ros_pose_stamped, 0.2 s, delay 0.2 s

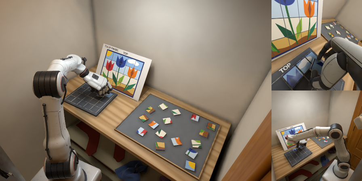R 599 128 52, 13 2 -99, 22 -97 1, 25, tips 24 34 156, 24 96 157, 9 64 89, -14 60 80, -31 60 73. Base. Camera -213 -435 858, 73 28 -62, 39 -92 4
pose: {position: {x: 0.5990, y: 0.1275, z: 0.0516}, orientation: {x: -0.991, y: -0.113, z: -0.065, w: 0.003}}
gripper: {position: 0.0250}
thumb: {thumb_x: 0.0238, thumb_y: 0.0335, thumb_z: 0.1556}
index: {index_x: 0.0239, index_y: 0.0956, index_z: 0.1568}
middle: {middle_x: 0.0092, middle_y: 0.0641, middle_z: 0.0888}
ring: {ring_x: -0.0142, ring_y: 0.0600, ring_z: 0.0797}
little: {little_x: -0.0314, little_y: 0.0597, little_z: 0.0725}
base: {forward: 0.0000, left: 0.0000, turn_left: 0.000}

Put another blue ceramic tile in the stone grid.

pose: {position: {x: 0.6379, y: 0.2122, z: 0.0492}, orientation: {x: -0.998, y: 0.003, z: -0.066, w: 0.003}}
gripper: {position: 0.0097}
thumb: {thumb_x: 0.0241, thumb_y: 0.0400, thumb_z: 0.1536}
index: {index_x: 0.0252, index_y: 0.0883, index_z: 0.1542}
middle: {middle_x: 0.0093, middle_y: 0.0641, middle_z: 0.0887}
ring: {ring_x: -0.0146, ring_y: 0.0595, ring_z: 0.0801}
little: {little_x: -0.0309, little_y: 0.0597, little_z: 0.0725}
